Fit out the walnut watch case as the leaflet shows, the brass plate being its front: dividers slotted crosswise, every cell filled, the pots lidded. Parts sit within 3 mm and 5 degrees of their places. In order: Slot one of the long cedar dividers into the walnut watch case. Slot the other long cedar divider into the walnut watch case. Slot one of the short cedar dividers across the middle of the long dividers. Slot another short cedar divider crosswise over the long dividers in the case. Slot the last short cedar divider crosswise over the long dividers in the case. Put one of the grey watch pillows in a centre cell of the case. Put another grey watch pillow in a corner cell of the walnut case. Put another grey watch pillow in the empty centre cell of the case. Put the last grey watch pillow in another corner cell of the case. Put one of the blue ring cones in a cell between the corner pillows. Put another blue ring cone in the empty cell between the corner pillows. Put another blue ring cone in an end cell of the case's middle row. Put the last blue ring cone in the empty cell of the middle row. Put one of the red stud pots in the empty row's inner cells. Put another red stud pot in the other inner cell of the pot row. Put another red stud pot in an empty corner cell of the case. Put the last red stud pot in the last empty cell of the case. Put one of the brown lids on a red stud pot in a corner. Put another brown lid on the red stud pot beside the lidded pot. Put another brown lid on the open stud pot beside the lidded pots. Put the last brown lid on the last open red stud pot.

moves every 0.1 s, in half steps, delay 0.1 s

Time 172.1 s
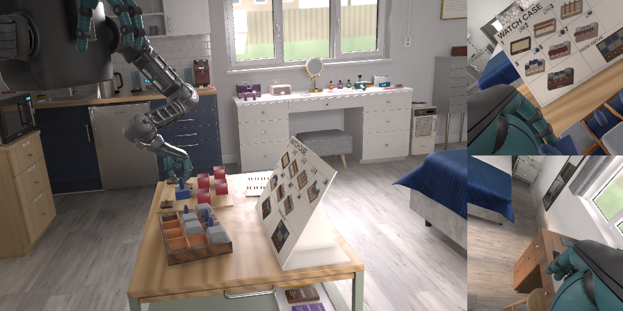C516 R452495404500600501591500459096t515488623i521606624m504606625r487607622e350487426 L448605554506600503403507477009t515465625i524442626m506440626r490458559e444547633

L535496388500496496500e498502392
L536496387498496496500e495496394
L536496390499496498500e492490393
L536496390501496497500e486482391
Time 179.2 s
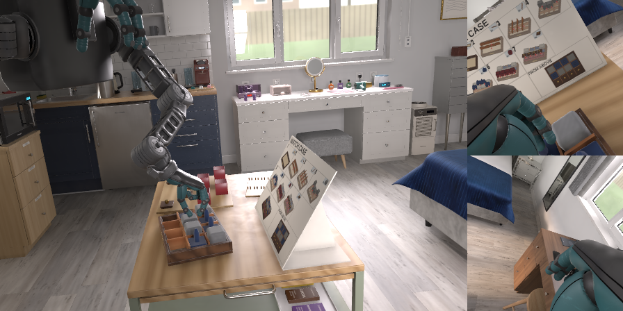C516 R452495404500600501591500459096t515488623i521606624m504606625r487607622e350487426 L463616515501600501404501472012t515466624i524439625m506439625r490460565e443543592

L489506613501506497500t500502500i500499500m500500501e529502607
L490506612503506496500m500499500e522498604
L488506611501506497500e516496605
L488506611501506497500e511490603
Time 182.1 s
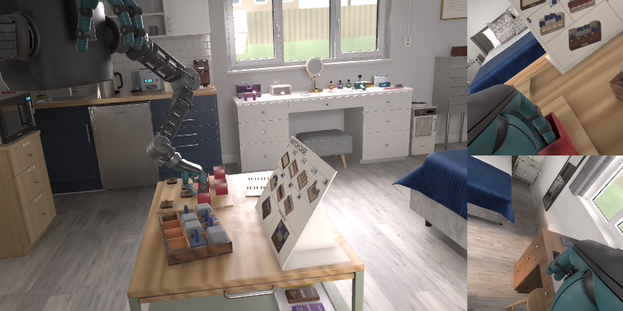C516 R452495404500600501591500459096t515488623i521606624m504606625r487607622e350487426 L455632597512599501401512490013t515467624i523439625m506439625r490460566e444533663

hold
L500500500
Lt500496500i500505500m500504500
hold
Li500505500
Lt500497501i500506500m500504501
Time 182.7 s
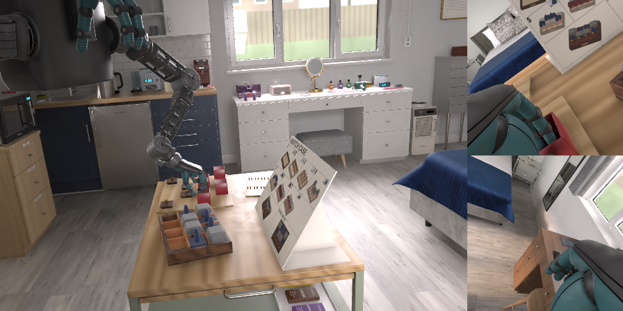C516 R452495404500600501591500459096t515488623i521606624m504606625r487607622e350487426 L455632597512599501401512490008t515465624i524442626m506442625r490460566e444533663

Lt500497501i500505500m500504501
Lt500496500i500505499m500504500
Lt500494499i500502499m500505499
Lt500495498i499503499m500502499r500500499
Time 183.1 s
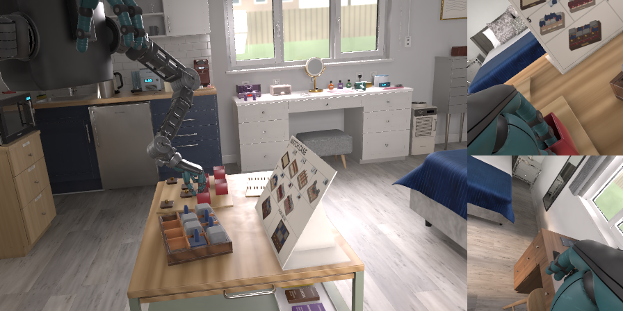C516 R452495404500600501591500459096t515488623i521606624m504606625r487607622e350487426 L455632597512599501401512490001t515462625i524447626m506446626r490460566e444533663

Lt501490497i499505499m500504498r500500497
Lt501488496i498507498m500505497
L500486500t501488496r500500497
L500462500t501487496i498507497m499506497r500500497e508482511
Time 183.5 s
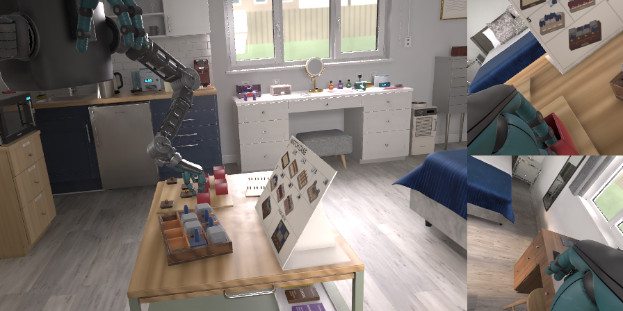C516 R452495404500600501591500459096t515488623i521606624m504606625r487607622e350487426 L455632597512599501401512490000t515461625i524448626m506447626r490460564e444533663

L499434494502498499500m499506497r500500497e512474514
L497410479504496498500r500500497e513478507
L492412452504494498500e514498483
L486434424504492498500r500499497e517530448
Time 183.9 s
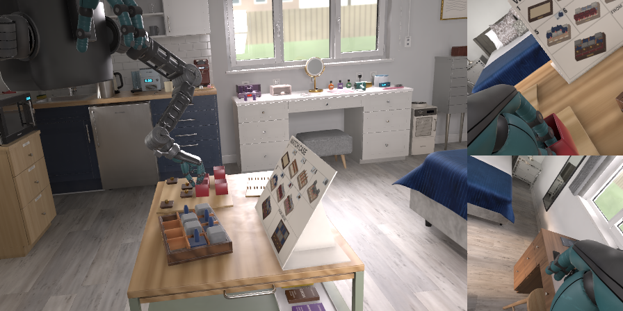C516 R452495404500600501591500459096t515488623i521606624m504606625r487607622e350487426 L455620596512599502401512489000t515461625i524448626m506447625r490460561e446528666

L481462399505492497500e515554414
L479484386505494497500e509564395
L478496384504494498500r500499498e500560386
L479500386504494498500e494554385
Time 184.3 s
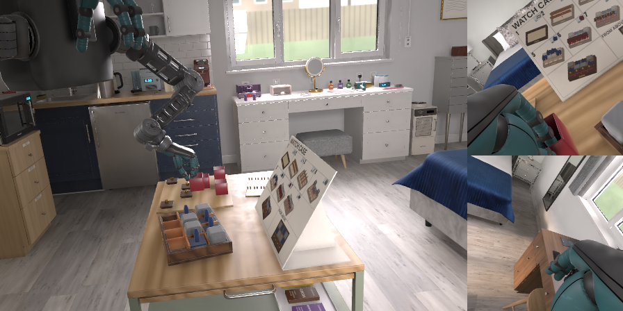C516 R452495404500600501591500459096t515488623i521606624m504606625r487607622e350487426 L451611578513599506402514484000t515461625i524448626m506447625r490459558e449537651

L479498386504494498500e486546382
L480498383504496498500r500499499e482538382
L478498384504496498500e476530381
L479498386503494496500e472522381
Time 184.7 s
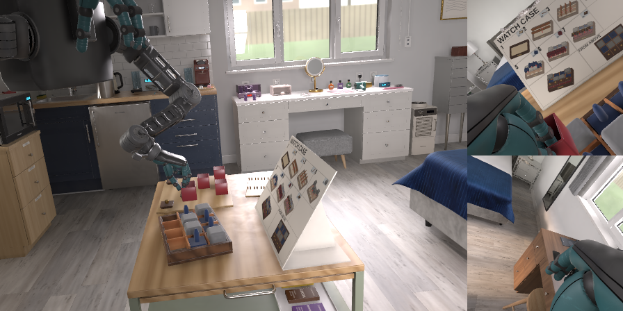C516 R452495404500600501591500459096t515488623i521606624m504606625r487607622e350487426 L447611555514599509403515480000t515461625i524448626m506447625r490458556e446547628

L479498386503494496500e466514382
L481496385503494496500e459504383
L482500387504496498500e456498385
L481508394502496499500e451492392
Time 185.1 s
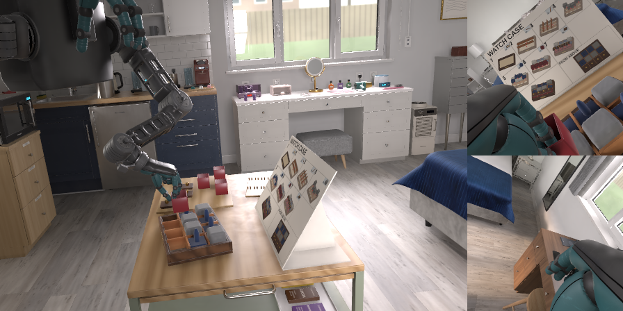C516 R452495404500600501591500459096t515488623i521606624m504606625r487607622e350487426 L442611532515598513404517476000t515461625i524448626m506447625r490457556e439550603

L485520417502496499500e453490414
L492532452502496499500
L498532480
L500518496499498498500
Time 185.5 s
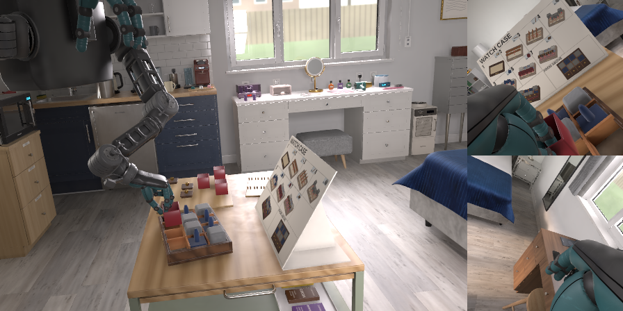C516 R452495404500600501591500459096t515488623i521606624m504606625r487607622e350487426 L439615515515598515405518474000t515461625i524448626m506447625r490457556e429548585

hold
L500500500
hold
hold
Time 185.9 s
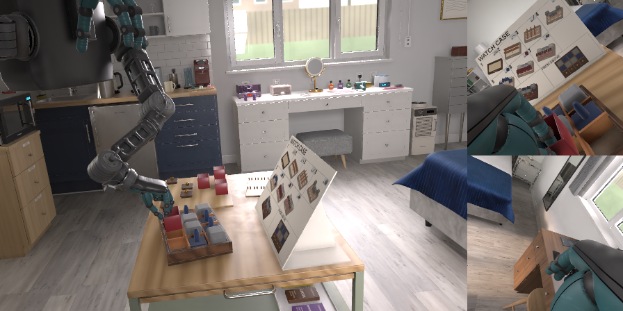C516 R452495404500600501591500459096t515488623i521606624m504606625r487607622e350487426 L439617514515598515406519473000t515461625i524448626m506447625r490457556e428548584

hold
L504516498498494505500
L506530499497490511500
L506530499497492511500
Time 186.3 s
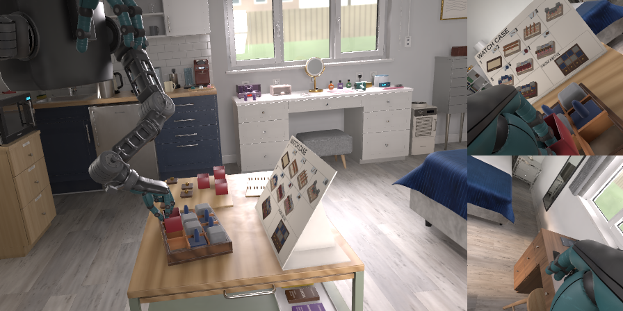C516 R452495404500600501591500459096t515488623i521606624m504606625r487607622e350487426 L440619514513598515406517470000t515461625i524448626m506447625r490457556e427548584

L504520500
L504512498
L504508498499500498500
L501514502491500496500
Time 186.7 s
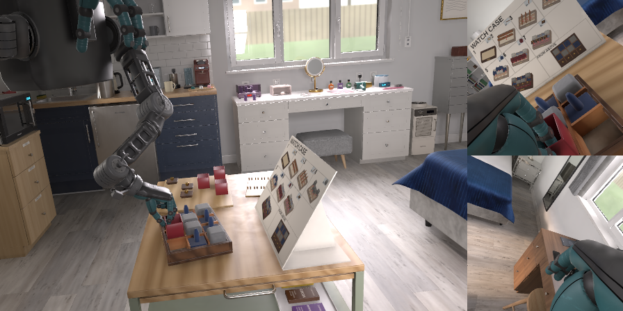C516 R452495404500600501591500459096t515488623i521606624m504606625r487607622e350487426 L440623514509599514406513468000t515461625i524448626m506447625r490457556e426549584

L499520510484500495500
L497518511485500497500
hold
hold
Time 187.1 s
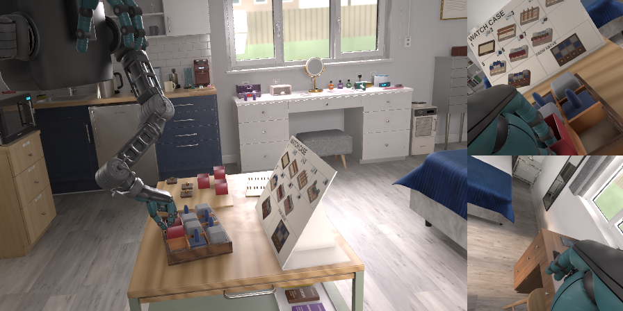C516 R452495404500600501591500459096t515488623i521606624m504606625r487607622e350487426 L440626515511599506407513467000t515461625i524448626m506447625r490457556e426551587

hold
hold
L498510501
L496520502497500499500
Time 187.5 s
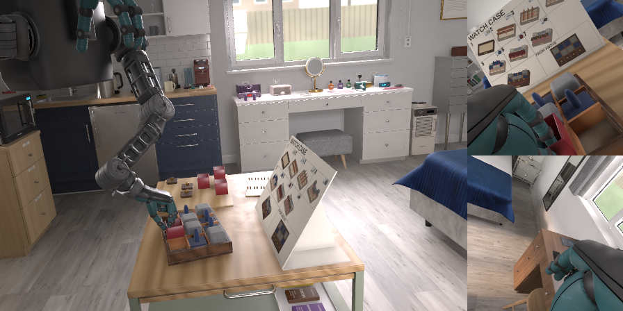C516 R452495404500600501591500459096t515488623i521606624m504606625r487607622e350487426 L440626515511599506406513467000t515461625i524448626m506447625r490457556e426551588

L497526504
L499524503
L502516499
L502510499t503487496m500505498
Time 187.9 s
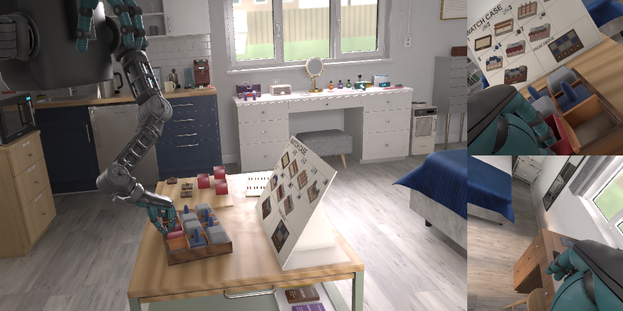C516 R452495404500600501591500459096t515488623i521606624m504606625r487607622e350487426 L440631516512599505407513467000t515461625i524448626m506447625r490457556e424551587

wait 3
Lt501494498i499504499m500503499
Lt500501500i500501500m500501500
Lt500502500i500498500m500498500
Lt500504500i500496500m500496500
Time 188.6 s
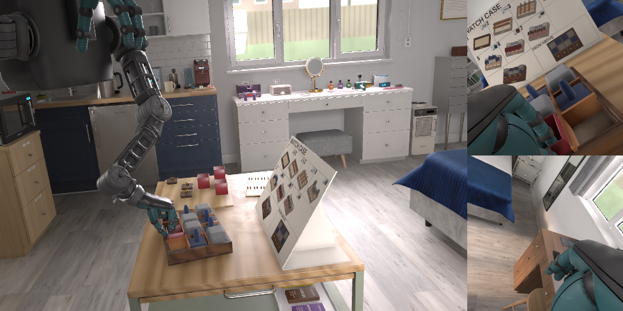C516 R452495404500600501591500459096t515488623i521606624m504606625r487607622e350487426 L440632516512599505407513467000t515462625i524447626m507446626r490457556e424551587

Lt500507500i501488501m500492500r500501502
Lt500506499i500493499m500494499r500501505
Lt500503499i500496499r500501505
Lr500501505
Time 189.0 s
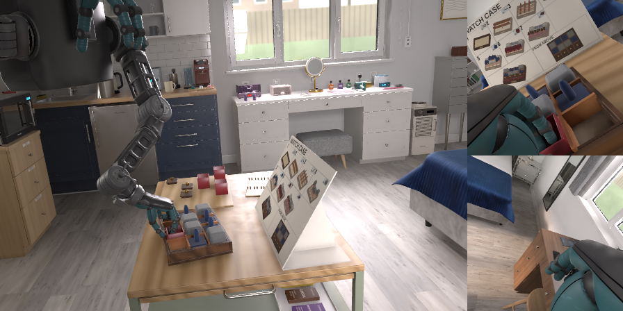C516 R452495404500600501591500459096t515488623i521606624m504606625r487607622e350487426 L440632516512599505407513467014t515468625i524438626m507439625r490458559e424551587

Lt500499500r500501505
Lr500501505
hold
hold
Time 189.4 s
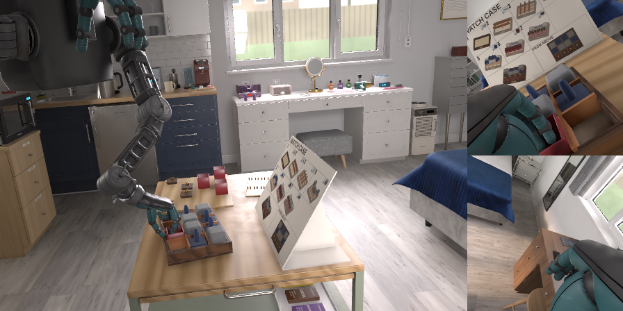C516 R452495404500600501591500459096t515488623i521606624m504606625r487607622e350487426 L440632516512599505407513467013t515467624i524439625m507439625r490460565e424551587

L500498500
L500496500
L500482500
L498460501e524496510
L499442519500502500500e540498531
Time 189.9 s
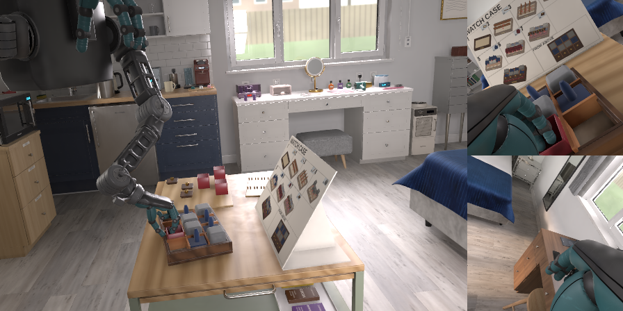C516 R452495404500600501591500459096t515488623i521606624m504606625r487607622e350487426 L440631516512599505407513467013t515467624i524439625m507439625r490460566e424551587

L502436549500504500500
L505450584501506502500
L508476607501506502500
L508498619503506501500e540500612
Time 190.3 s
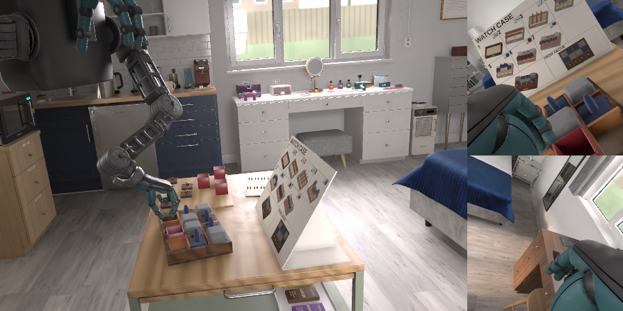C516 R452495404500600501591500459096t515488623i521606624m504606625r487607622e350487426 L440619524512599503406512469013t515467624i524439625m507439625r490460566e433552598

L507504621502506499500e534492613
L509502621500506500500e529486612
L509504621501504502500e523480613
L507504621501504502500e519474610
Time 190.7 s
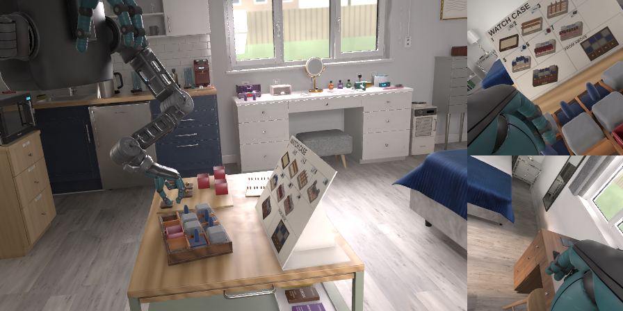C516 R452495404500600501591500459096t515488623i521606624m504606625r487607622e350487426 L442618547513599503404513473013t515467624i524439625m507439625r490460566e441551621

L508502619501506502500e516466610
L508502619e511460608
L508502619500504500500e506452604
L505502618500506500500e501446602
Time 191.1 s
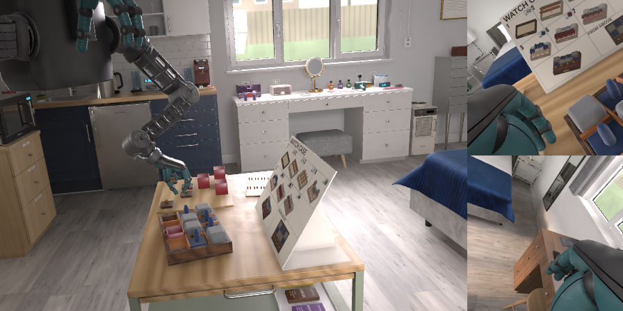C516 R452495404500600501591500459096t515488623i521606624m504606625r487607622e350487426 L444618571512599503403512477013t515467624i524439625m507439625r490460566e444544644

L508502619500506500500e497440599
L508502619501506502500e491434596
L509502618e486428592
L508502619500504500500e482424585
